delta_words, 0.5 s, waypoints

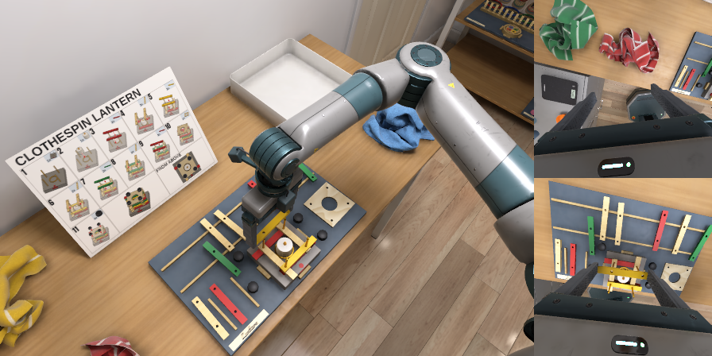R 28 759 385, 0 100 0, 67 0 74, 114. L -271 594 -49, 0 100 0, 37 0 93, 128. Base. Camera 898, 2 83 56, 100 -3 0

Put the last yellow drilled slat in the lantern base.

R right 1 down 7 near 2 cw 1 close 10 L right 0 tipaway 0 B500500500
